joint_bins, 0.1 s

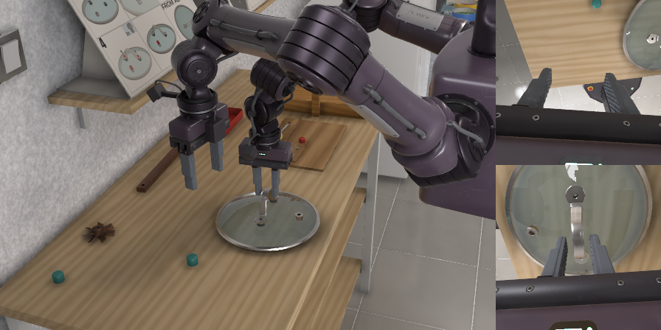R joints 108 1 -114 82 -69 21 70, 482 43 88, 0 0 -100, 98 19 0, 28. L joints 154 40 -145 102 -76 42 129, 470 299 273, 0 0 -100, -9 -100 1, 66. Torso joints 673. Base. Camera -89 1085 830, 44 -75 -49, -87 -49 -4

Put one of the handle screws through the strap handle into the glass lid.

131 129 131 129 125 131 128 65 128 128 128 128 128 128 128 154 128 128 128 128
